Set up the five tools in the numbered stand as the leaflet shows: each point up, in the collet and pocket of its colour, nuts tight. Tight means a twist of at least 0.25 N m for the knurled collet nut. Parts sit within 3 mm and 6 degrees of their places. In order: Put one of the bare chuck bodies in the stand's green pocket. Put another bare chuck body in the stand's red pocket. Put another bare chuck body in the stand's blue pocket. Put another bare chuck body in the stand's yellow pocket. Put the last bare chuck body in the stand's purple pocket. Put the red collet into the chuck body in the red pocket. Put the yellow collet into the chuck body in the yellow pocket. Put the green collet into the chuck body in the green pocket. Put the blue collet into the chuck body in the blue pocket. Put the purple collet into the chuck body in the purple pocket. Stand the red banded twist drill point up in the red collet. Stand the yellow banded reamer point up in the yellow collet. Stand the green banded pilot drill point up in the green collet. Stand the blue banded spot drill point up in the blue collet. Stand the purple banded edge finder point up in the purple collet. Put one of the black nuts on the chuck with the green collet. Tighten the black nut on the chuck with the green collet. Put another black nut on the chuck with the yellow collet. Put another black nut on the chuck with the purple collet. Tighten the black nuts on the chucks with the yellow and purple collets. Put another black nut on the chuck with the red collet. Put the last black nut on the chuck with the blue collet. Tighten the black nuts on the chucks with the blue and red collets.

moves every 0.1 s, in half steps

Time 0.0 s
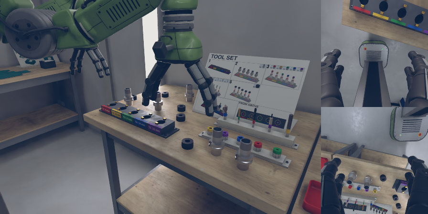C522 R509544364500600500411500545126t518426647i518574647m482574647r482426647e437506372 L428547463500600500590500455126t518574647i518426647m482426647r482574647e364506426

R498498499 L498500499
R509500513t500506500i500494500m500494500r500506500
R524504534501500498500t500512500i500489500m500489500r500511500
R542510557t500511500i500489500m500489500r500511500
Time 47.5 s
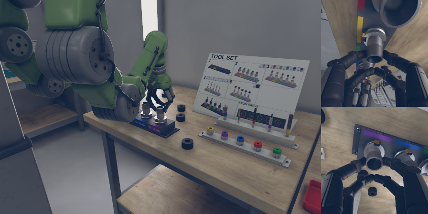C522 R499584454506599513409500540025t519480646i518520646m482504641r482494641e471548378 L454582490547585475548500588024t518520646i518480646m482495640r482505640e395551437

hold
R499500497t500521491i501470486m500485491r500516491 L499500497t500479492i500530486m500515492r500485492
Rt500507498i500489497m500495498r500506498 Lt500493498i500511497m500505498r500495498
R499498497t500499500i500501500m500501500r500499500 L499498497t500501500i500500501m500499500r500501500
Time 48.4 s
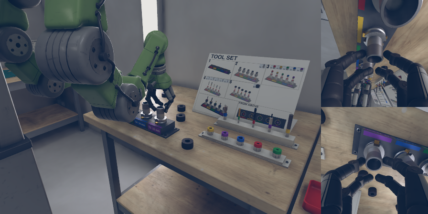C522 R499584454506599513409500540035t519474646i518525647m482510642r482488643e471548378 L454582489547585475548500588035t518525646i518475646m482489642r482511642e395551437

Rt500495500i500504500m500517504r500485504 Lt500505500i500495500m500484504r500516504
Rt500499500m500513503r500488503 Lt500501500i500499500m500488503r500512503
R499498497t500502500m500508502 Li500501500m500493502r500507502
R499482497r500496501 L501488498m500496501r500504501
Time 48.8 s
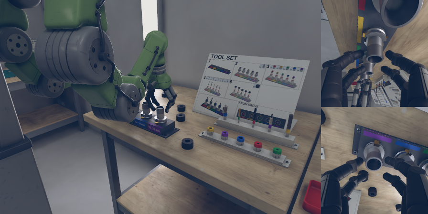C522 R499583454506599513409500540041t519471646i518528647m482526646r482474646e471548378 L454582489547585475548500588040t518528646i518472646m482474646r482526646e395551437

R501464496t500502500i500497500m500499501r500501501 L500474500t500501500i500499500m500496501r500504501
R516454490500506500500t500505500i500495499m500497500r500503500 L492458512501488504500
R534454479500514500500i500495500r500504500 L484448531504476508500
R555466465500520500500t500506499i500491498m500491498r500509498 L477452556503468509500
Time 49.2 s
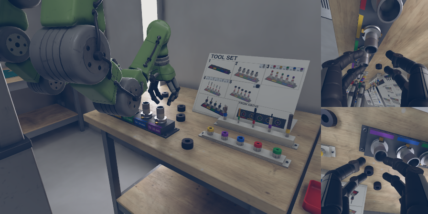C522 R504574451507599513411500546031t519476646i518523647m482524647r482476646e472545379 L452573494546587482537500593042t518529646i518471646m482471647r482529647e396548439

R575484452500522500500t500501500i500499500m500499500r500501500 L468466576503466511500
R587500447500522500500 L464478589503466511500
R590506446498520499500 L462486595503466511500
R588510446498520499500 L460488596503466511500
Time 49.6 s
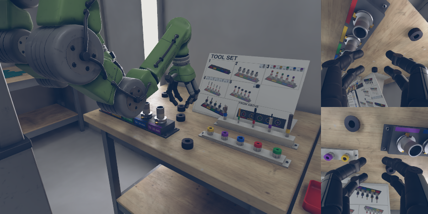C522 R522574441508599511419499559030t519477646i518522646m482523646r482477646e475544377 L445569514543590494513501599042t518529646i518471646m482471647r482529647e398545449

R588510446499520497500 L458488596503466511500
R588510446499520497500 L456488589503464511500
R588508446499520497500 L450488581503464511500
R589510444501520498500 L444488564501464511500
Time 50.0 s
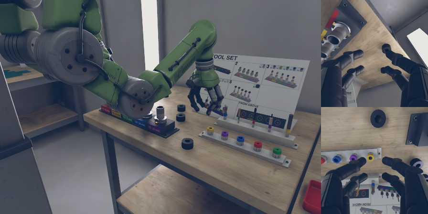C522 R541577429509599510429500570030t519477646i518523646m482523647r482477646e480545377 L435567533536593504487501599042t518529646i518471646m482471647r482529647e399542461

R587510443501520498500 L440488551498464512500
R588510446498518499500 L436490532498464512500
R588510446498518499500 L431490519498464512500
R588510446499520497500 L427490500496464511500
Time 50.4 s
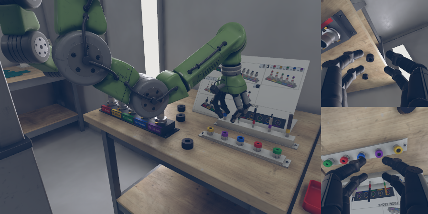C522 R560579418510599508439499580030t519477646i518523646m482523647r482477646e489544378 L420565540526596510462501592042t518529646i518471646m482471647r482529647e397540465

R588508446501520498500 L421490486496466511500
R586512447501520498500 L415490470496466511500
R583518448499520497500 L411494456495464511500
R562526461499518497500 L411498449493464510500
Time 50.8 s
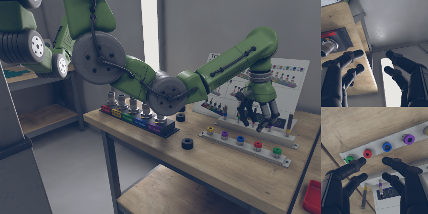C522 R578583407511599507452500587030t519477646i518523646m482523647r482477646e500543378 L402564533516598513439500579042t518529646i518471646m482471647r482529647e393539458

R537530476501514498500 L417504449491466508500
R516522490501508498500 L440516463492472506500
L465526479494480506500
R499500502 L484522491496490505500
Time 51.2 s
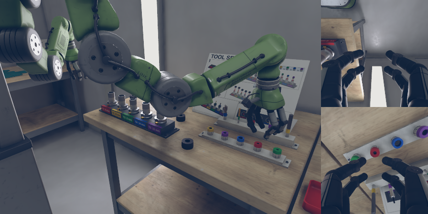C522 R581587405512599506456500590030t519477646i518523646m482523647r482477646e503543377 L391567526510599511426500567042t518529646i518471646m482471647r482529647e391540451

hold
hold
L499498497
R499500497
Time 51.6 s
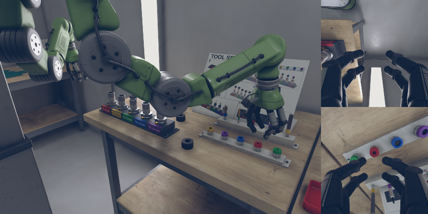C522 R581587405512599506456500590030t519477646i518523646m482523647r482477646e503544377 L391568526509599511425500567042t518529646i518471646m482471647r482529647e391540451

R499518497
R498538499
R498546499
R498542499t500502500i500498500m500498500r500502500
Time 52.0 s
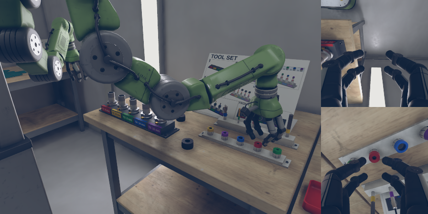C522 R581594405512599506456500590030t519477646i518523646m482523647r482477646e502545377 L391568526509599510425500567042t518529646i518471646m482471647r482529647e391540451

R499528497t500507500i500493500m500492500r500507500
R499514497501500498500t500506500i500495500m500495500r500505500
Rt500504499i500494498m500493498r500507498
Rt500507497i500487495m500488495r500512495
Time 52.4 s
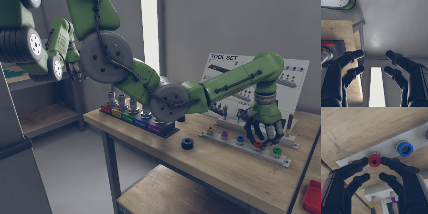C522 R581597405512599506456500590020t519482646i518518646m482516646r482484645e501547377 L391568526509599510425500567042t518529646i518471646m482471647r482529647e391540451

Rt500512495i500480492m500482492r500518492
R498498499i500482493
Rt500513495i500482493m500491497r500509497
Rt500514495
